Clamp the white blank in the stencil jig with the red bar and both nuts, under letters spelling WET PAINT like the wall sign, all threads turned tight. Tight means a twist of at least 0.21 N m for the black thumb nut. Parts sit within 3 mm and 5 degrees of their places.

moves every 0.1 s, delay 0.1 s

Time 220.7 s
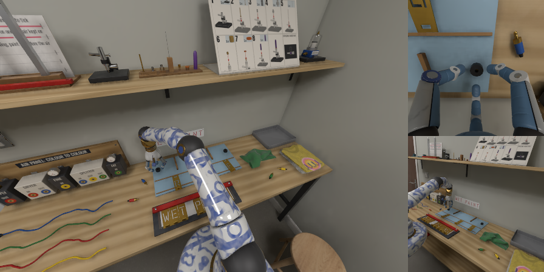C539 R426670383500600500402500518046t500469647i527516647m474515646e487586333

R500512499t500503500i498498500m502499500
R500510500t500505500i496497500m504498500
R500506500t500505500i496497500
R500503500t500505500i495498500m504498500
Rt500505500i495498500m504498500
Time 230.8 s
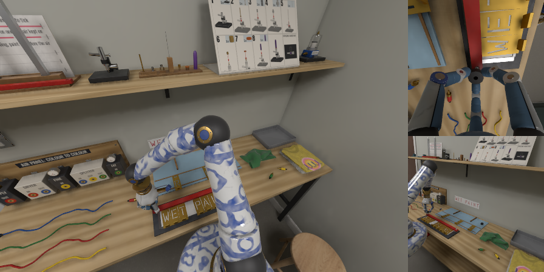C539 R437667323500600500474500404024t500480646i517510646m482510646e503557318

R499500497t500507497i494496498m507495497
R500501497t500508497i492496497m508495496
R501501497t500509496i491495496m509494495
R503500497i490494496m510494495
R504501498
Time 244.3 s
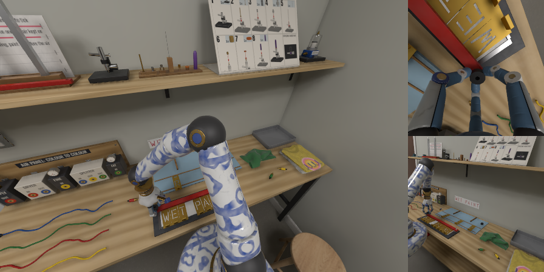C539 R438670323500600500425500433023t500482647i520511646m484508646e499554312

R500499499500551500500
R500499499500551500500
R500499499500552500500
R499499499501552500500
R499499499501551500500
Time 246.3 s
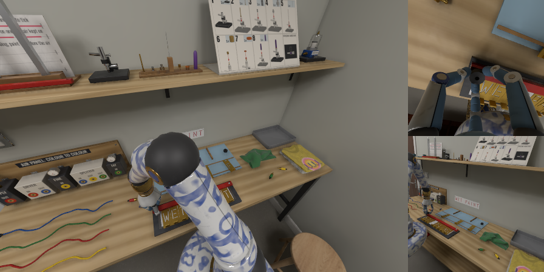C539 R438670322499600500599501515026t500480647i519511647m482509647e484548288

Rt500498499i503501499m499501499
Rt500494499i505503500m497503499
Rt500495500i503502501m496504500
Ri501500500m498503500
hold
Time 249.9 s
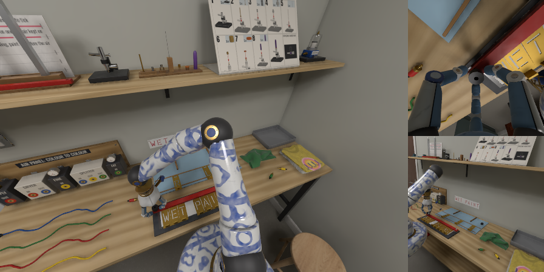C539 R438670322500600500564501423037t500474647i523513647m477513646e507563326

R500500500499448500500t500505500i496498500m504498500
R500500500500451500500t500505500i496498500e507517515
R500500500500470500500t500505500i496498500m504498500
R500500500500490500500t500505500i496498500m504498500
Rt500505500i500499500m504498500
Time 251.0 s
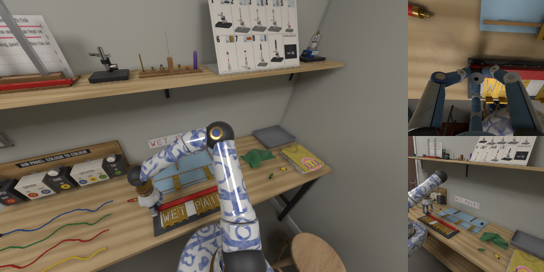C539 R439670322500600500598500482024t500481646i518511646m483511646e511571333

R500500501500551500500i491495496
R500500501501552500500t500508496i489494495m509494495
R500500501501552500500t500509496i488493494m510493495
R501500501501553500500i487493494m511492494
R501499501501553500500
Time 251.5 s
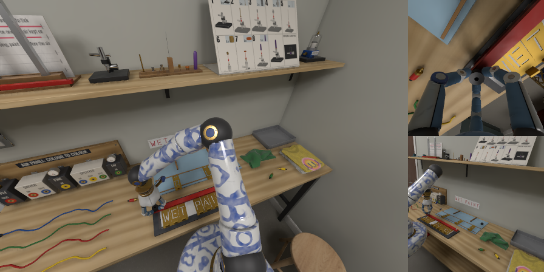C539 R438670323500600500542500409024t500482646i518511646m483511646e507563325

R501499501500552500500e493490487
R501499501500552500500
R501499501501552499500
R501500501501552499500
R501499501500553500500
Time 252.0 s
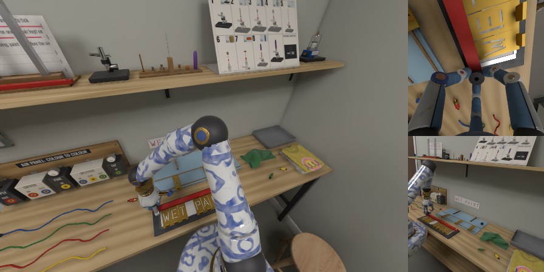C539 R439670323500600500446500416024t500482646i518511646m483511646e502556317

R502499501500553500500
R502500501501552500500
R502499501501552499500
R502499501501552499500
R502499501501552500500m509491495
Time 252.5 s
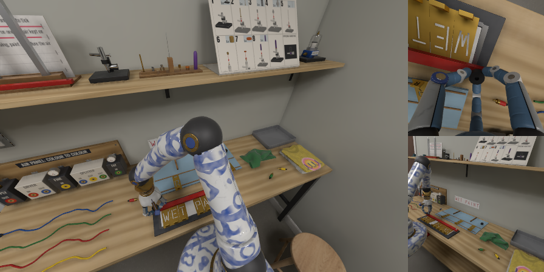C539 R439670323500600500400500500024t500482646i519511647m484511646e497552308

R502499500501553500500
R502499500500553500500e494497490
R501499500500552500500
R501499500500552499500
R501499500501552499500
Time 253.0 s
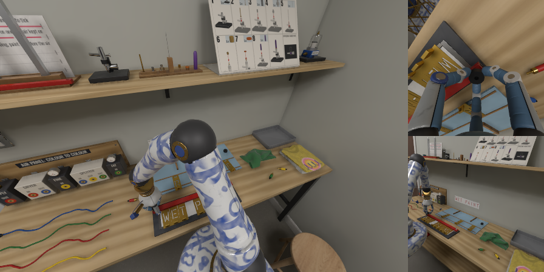C539 R439670322499600500446500584024t500481646i519510647m484511646e493550301

R501499500501552500500
R501499500500552500500i486495494m508492496
R501499500500553499500
R501499500501553499500
R501499500501552500500
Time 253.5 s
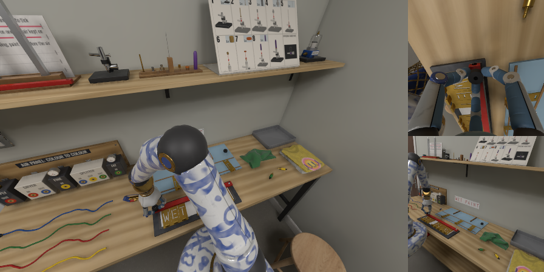C539 R439670322500600500533500594024t500480647i518510646m483509646e488549295

R500499501501552500500
R500499501500552500500
R500499501500548500500t500508497i492496496m508495496
R500499501501530500500t500502499i498498499m503498499
Rt500499500i501500500m501500500e501500500
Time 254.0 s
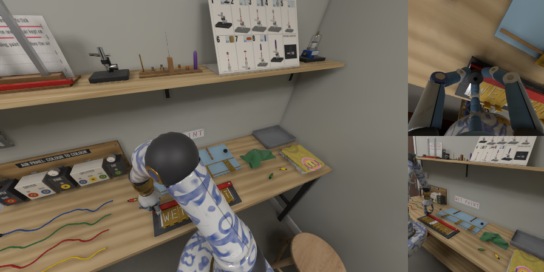C539 R439670322499600500597501526024t500480647i516511646m481509647e484549289

R500499500500501500500t500498500i502500500m500501500
Rt500498500i502500500m499501499
Rt500498500i503501500m499501499
Rt500496500i504502500m497502499
Rt500496500m497503500
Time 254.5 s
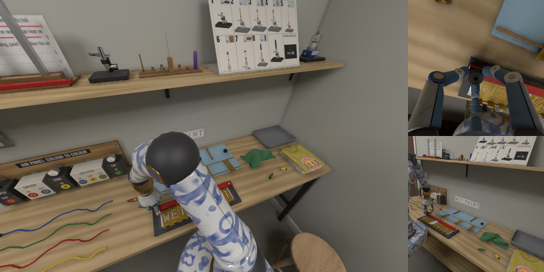C539 R438670322499600500599501517030t500477647i520512647m479511646e484548289

hold
hold
R501500500500497500500i501500500m500501500
R501500500500478500500
R500500500500458500500
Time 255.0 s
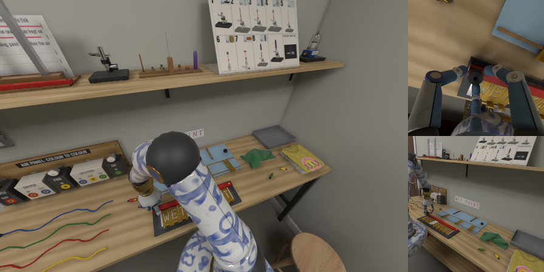C539 R439670322500600500598500519037t500473647i522513647m477513646e484548289

R500500500500449500500
R500500500499448500500
R500500500499448500500
R500500500500447500500
R500500500500447500500
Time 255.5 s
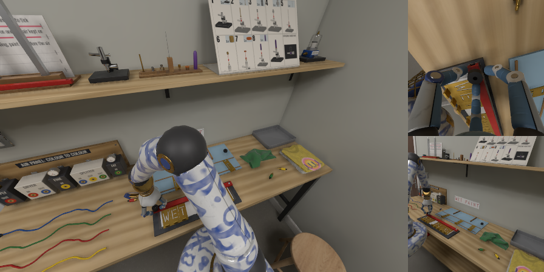C539 R439670322500600500545500589037t500473647i523513647m477514646e488549294

R500499500499448500500
R500499500499448500500
R501500500499448500500
R501501500499448500500
R500500500500448500500
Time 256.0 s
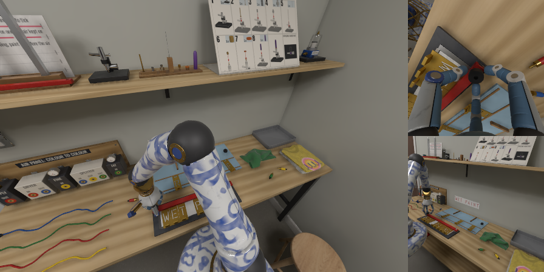C539 R439670322500600500440500580037t500473647i523513647m477514646e492549300

R500500500500447500500e509504515
R500500499499447500500
R500500500499448500500
R500500500499448500500
R500500500499448500500
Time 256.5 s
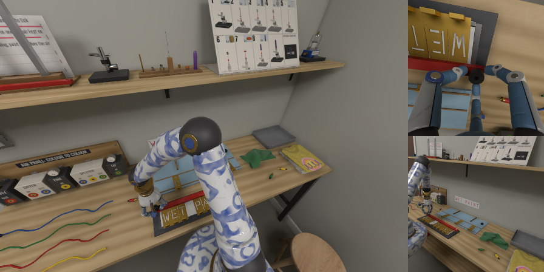C539 R439670322500600500400500493037t500473647i523513647m477514646e496552308

R500500500500448500500
R500500500500448500500
R500500500499448500500
R500500500499447500500
R500500500500447500500e511512517
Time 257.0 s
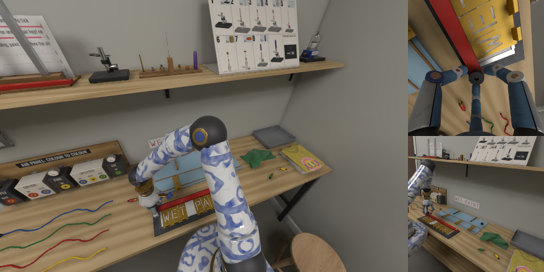C539 R439670323500600500453500412037t500473647i523513647m477514646e501556315

R500500499500448500500
R500500500499448500500
R500500500499448500500
R500500500499448501500
R500500499499448500500
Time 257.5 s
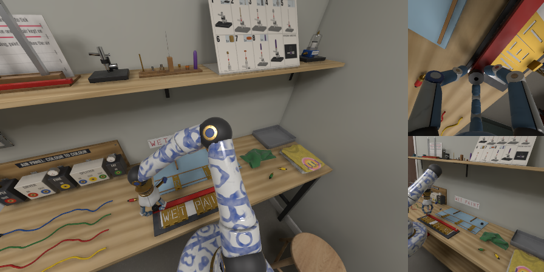C539 R439670323500600500540500408037t500473647i523513647m477514646e506562324

R500500500500448500500t500503500i498499500m502499500
R500500500500447500500t500505500i496498500m504497500
R501500500499451500500t500505500i496498500
R500500500499470500500t500505500i496498500m504497500e505512510
Rt500506500i496498500m504498500
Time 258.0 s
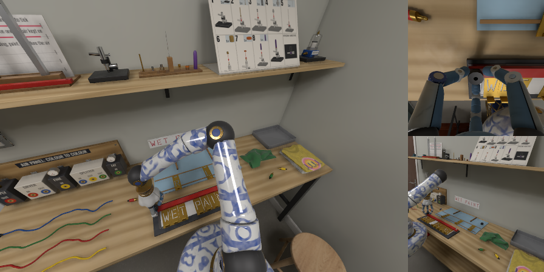C539 R439670323500600500599500487029t500478647i520511647m480511647e510570332

Rt500501500i496498500m500501500
R501500500500500500500t500502499i499499499m502499499
Rt500505497i494497497m507496497
Rt500509496i491495495m511494495
R500500500500504500500
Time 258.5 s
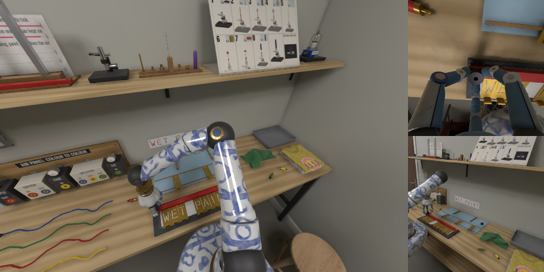C539 R439670323500600500600500491025t500480647i517510646m481510647e511571333

R501500500500523500500m509495496
R501500500501542500500i492496497
R501500500501551500500i491496496m509494496
R502499500501553500500t500509496i490495495m510494495
R502499500500553500500t500510496i489494495m511493495e493486486
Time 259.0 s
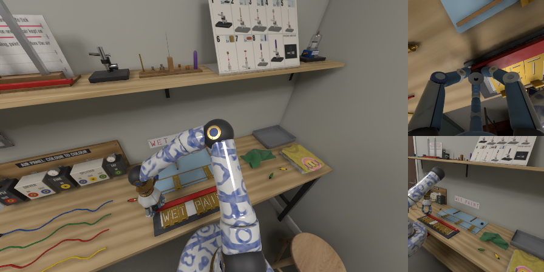C539 R439670323500600500575501434024t500480647i517509646m482510646e509566329

R502500499500553500500t500511495i489494495m512493494
R502500499500553500500
R502499499501553499500
R502499499500552499500m513493494
R502499499500552499500
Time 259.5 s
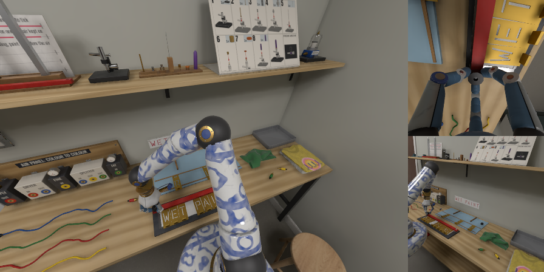C539 R439670322499600500494500400024t500480646i516510646m481510646e504558320

R502499499501553499500e491491486
R501499499501553500500
R501499499500553500500
R501499498500553500500
R501499499500552499500
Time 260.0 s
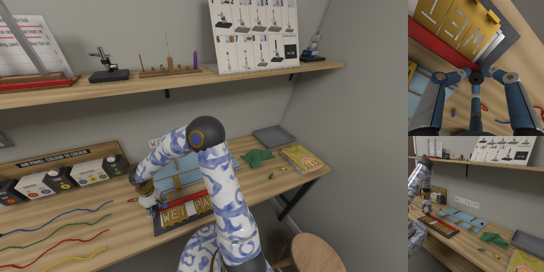C539 R439670322499600500408500461024t500481646i517510646m482510646e499554312

R500499499500552499500
R500499499501553500500
R500499499501553500500
R500499499500552500500
R500499500500552500500
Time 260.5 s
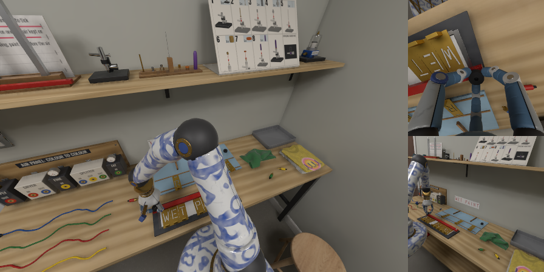C539 R439670322500600500418499557024t500481646i517510646m482511646e494550304

R500499500501553500500
R499499500501553499500
R499499500500552500500
R500499501500552500500
R500499501501552500500e495499492
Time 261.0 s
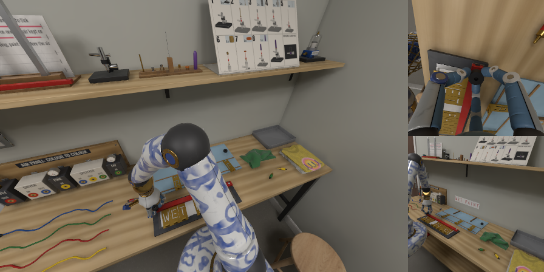C539 R438671322500600500503500600024t500481646i517510646m482510646e489549297

R500499501501553500500
R500499502501553500500
R500499502500552500500
R500499502500552500500
R501499502501549500500
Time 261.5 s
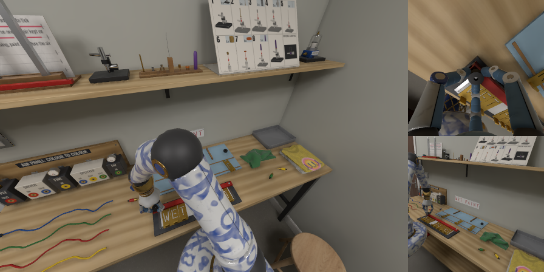C539 R439671322500600500581500559024t500480646i517509646m482510646e486549292

R501498502501531500500
hold
hold
hold
R500500500500500500500
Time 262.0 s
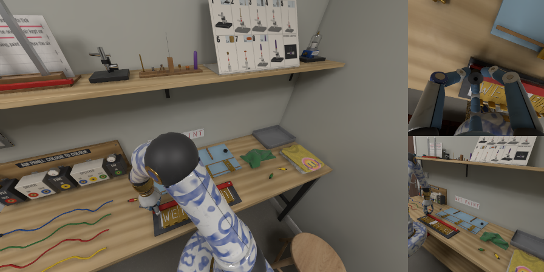C539 R439671322500600500599500516024t500480646i517509646m481509646e484549289

hold
hold
hold
R500500500500500500500
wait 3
Rt500507497i492495496m508494496
Rt500502499i498499499m503498499
Rt500499500i501500500m499500500
Rt500499500i501501500m499501500
Rt500498500i501501500m498501500
Rt500498500i502501500m498501500
Rt500495500i504502500m496502500
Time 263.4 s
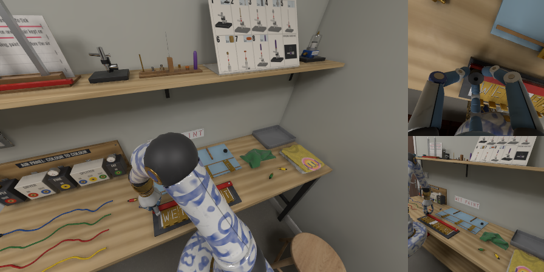C539 R438671322500600500599500515028t500478647i519511646m480511647e483549289

Rt500496500i504502500m498502500
Ri503502500
hold
R501497500
R502485502500499500500
R505475506501497500500t500497500i503502500m497502500
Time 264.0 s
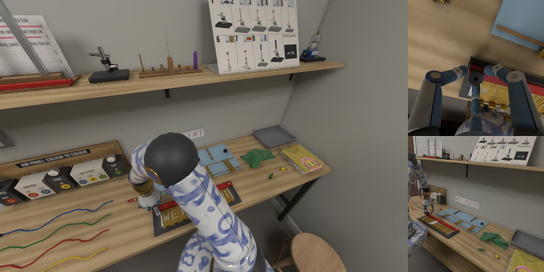C539 R439670322500600500599500515036t500474647i523513646m477513647e484549289

R516473516502492502500t500495500i504502500m496503500
R526477527503487503500
R533486534504484503500
R536494537505484502500i501501500
R537498538504484500500
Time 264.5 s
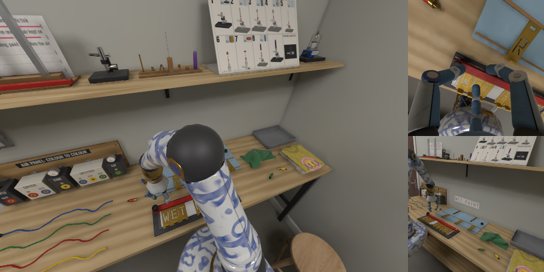C539 R449658333495600505594503533045t500469647i526515646m474515647e496543287

R537499539504484497500
R537500539505484495500
R537500538505484494500
R537500538505484494500
R537500538505484495500
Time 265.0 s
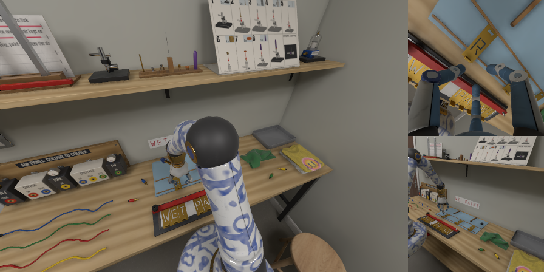C539 R468658353497599511582496557046t500469647i527516647m474516647e502543294

R536500538505484496500
R536500538504484496500
R537500539504484496500
R537500539505484497500
R537500538505484497500
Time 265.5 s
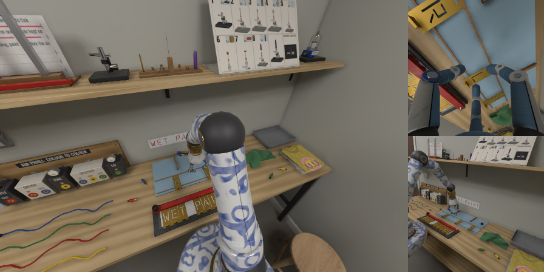C539 R490658377501598520557483580046t500469647i527516647m473516647e508546303

R537500538504485496500
R536500539504485495500
R536500539505484495500
R537500538505484495500
R537500538504484495500
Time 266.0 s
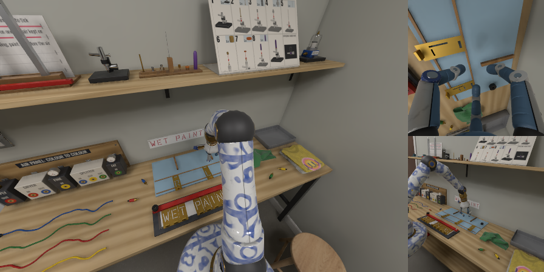C539 R511658398502596528529473592046t500469647i527516647m473516647e517552314

R535500537504485495500
R532500534504486495500
R527500528503492497500
R520500521
R511500511
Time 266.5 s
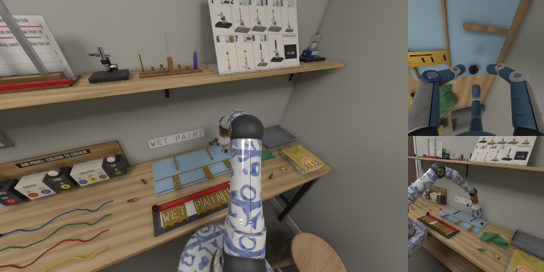C539 R528658416502594533504467594046t500469647i527516647m473516647e528560325

hold
hold
hold
B500499500
B502493500
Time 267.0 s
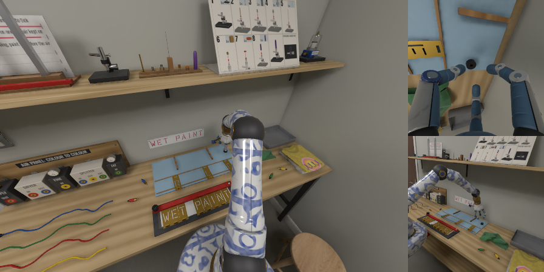C539 R532658421502594534504466594046t500469647i527516647m473516647e530562326

B503487500
B503487500
hold
hold
hold
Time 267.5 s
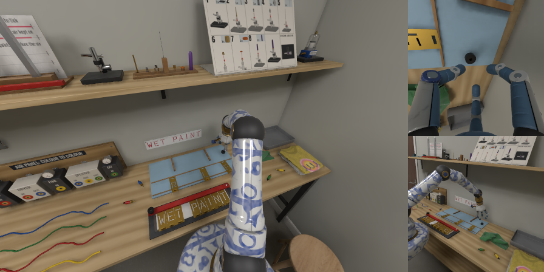C539 R532658420502594534504466594046t500469647i527516647m473516647e529562326

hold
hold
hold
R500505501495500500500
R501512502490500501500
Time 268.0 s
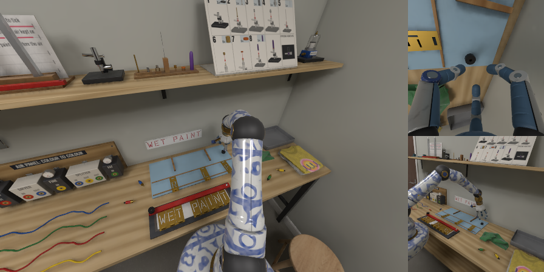C539 R532658420502594534504466594046t500469647i527516647m473516647e530562326

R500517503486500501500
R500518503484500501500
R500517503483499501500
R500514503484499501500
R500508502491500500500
